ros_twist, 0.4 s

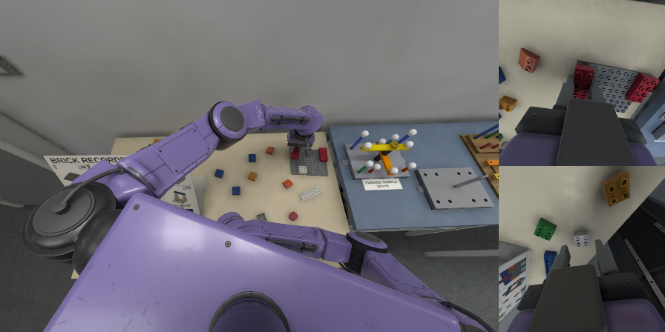R 107 109 59, -20 13 -97, -54 -84 0, 50. L 569 -21 41, 0 0 -100, 30 -96 0, 30. Base. Head 20 64. Camera 108 21 758, 41 15 -90, 34 -94 0

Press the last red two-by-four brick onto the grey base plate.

right_twist: {linear: {x: 0.000, y: 0.000, z: 0.000}, angular: {x: 0.00, y: 0.00, z: 0.00}}
right_gripper: {position: 0.050}
left_twist: {linear: {x: 0.000, y: -0.003, z: -0.022}, angular: {x: 0.00, y: 0.00, z: 0.00}}
left_gripper: {position: 0.000}
cmd_vel: {linear: {x: 0.000, y: 0.000}, angular: {z: 0.000}}
head: {pan: 0.00, tilt: 0.00}
